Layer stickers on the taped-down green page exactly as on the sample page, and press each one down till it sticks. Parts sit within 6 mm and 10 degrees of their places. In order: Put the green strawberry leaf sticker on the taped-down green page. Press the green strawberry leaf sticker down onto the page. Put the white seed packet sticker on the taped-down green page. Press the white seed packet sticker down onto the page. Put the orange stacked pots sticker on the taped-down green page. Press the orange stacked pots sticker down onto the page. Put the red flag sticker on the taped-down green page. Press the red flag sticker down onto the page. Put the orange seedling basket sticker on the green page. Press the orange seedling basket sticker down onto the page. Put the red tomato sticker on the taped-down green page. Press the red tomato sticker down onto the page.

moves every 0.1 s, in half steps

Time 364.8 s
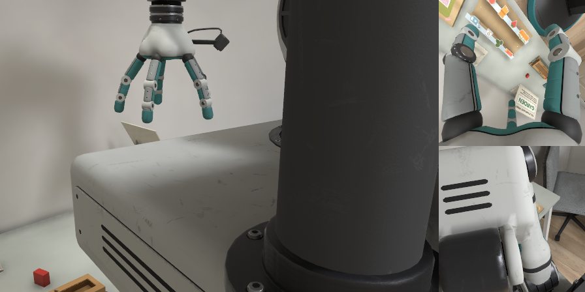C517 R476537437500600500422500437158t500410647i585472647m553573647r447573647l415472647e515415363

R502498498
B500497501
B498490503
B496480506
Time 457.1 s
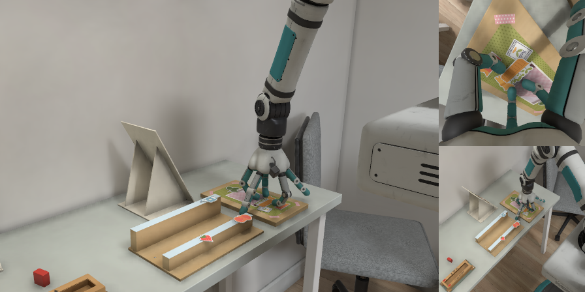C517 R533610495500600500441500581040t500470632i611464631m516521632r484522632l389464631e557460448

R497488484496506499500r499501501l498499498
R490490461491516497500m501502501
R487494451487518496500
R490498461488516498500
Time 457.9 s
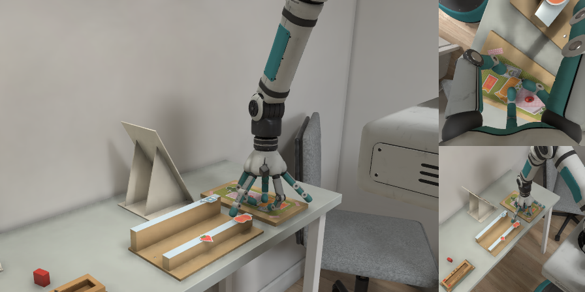C517 R530610486502600491452509588039t500472632i613464629m517522632r484521631l387463629e554459446

R501518496
Rr500503503
R504516493m500503503r500504505
R504514493
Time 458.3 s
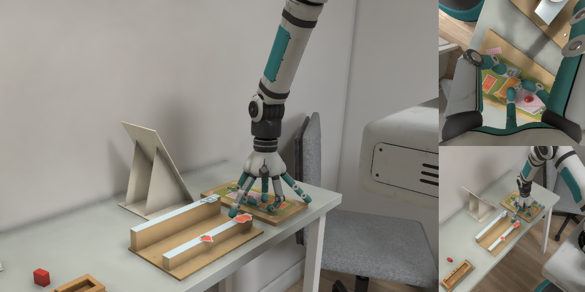C517 R530610486501600492452507588037t500472632i613464629m517520630r483520629l387463629e554460446

R504510493m500504504r500506506
R504502493m500505504r500506506
R504494493m500505504r500507506
R502486494r500506505
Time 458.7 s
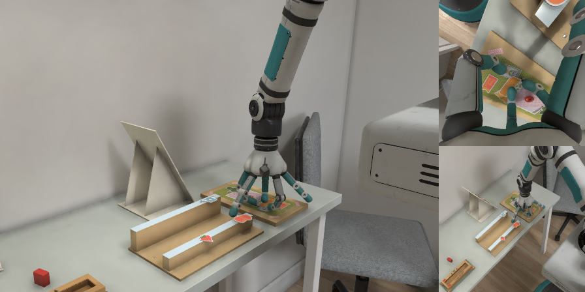C517 R530609485502600491452508588040t500472632i613464629m516523633r484523633l387463629e554459446

R501486498r500505504
Rm500499499r500501501
R503496499m500498498r500497497
Rm500498498r500496497
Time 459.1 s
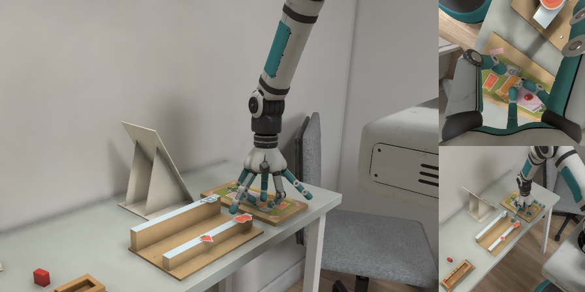C517 R530608485502600491452509587043t500472632i613464629m516524634r484526635l387463629e555458445

hold
R498488493502496501500
R490472480502486501500r500499499
R479466461504470501500
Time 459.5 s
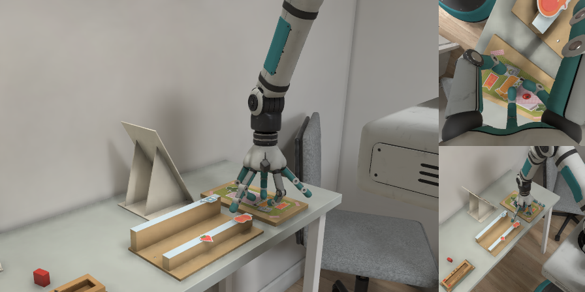C517 R529605483502600491448508585041t500472632i613464629m516523633r484523633l387463629e554455443

R468476439507454504500
R457488425507446504500
R456494422507442504500
R459498427507448504500
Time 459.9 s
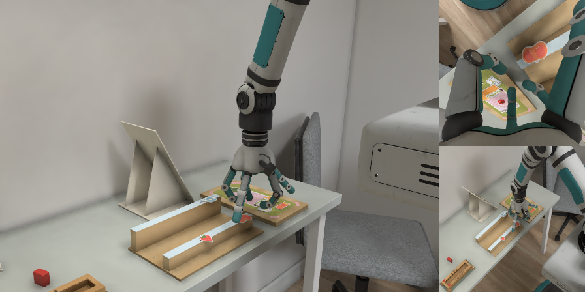C517 R520602469501600497419502559040t500472632i613464629m516523633r484523632l387463629e548448434

R463500433505458504500
R471502448503474503500
R482504465502488501500
R492504480
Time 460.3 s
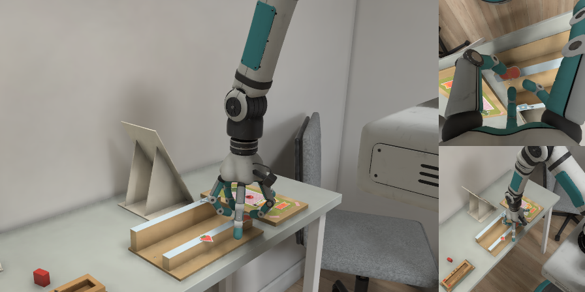C517 R513602457500600501408500540040t500472632i613464629m516523633r484523632l387463629e542446428

R499502491
R501500498
hold
hold
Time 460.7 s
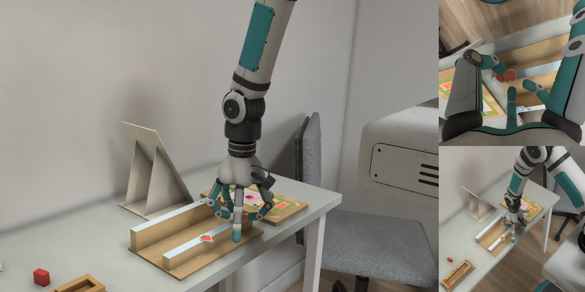C517 R513603456500600501408500540040t500472632i613464629m516523633r484523632l387463629e542446427

hold
hold
R504498501
hold
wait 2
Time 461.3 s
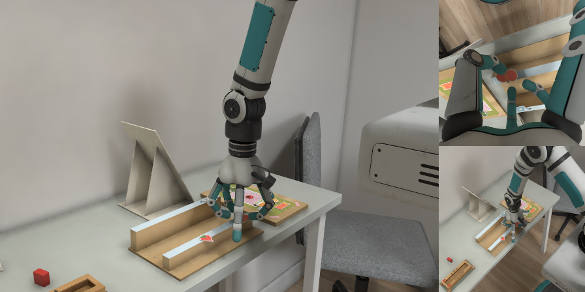C517 R513603456500600501408500540040t500472632i613464629m516523633r484523632l387463629e542446427

R502504501499502502500
R501512503
R501512503
R501508503
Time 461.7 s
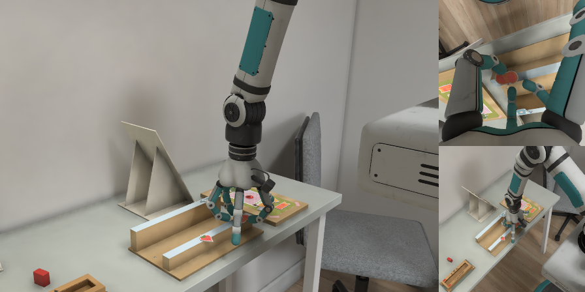C517 R513605457499600500409499541040t500472632i613464629m516523633r484523632l387463629e541448428

hold
hold
hold
R502498501498500499500t500504500m498497500r502497500
Rt500505500m497496500r503496500
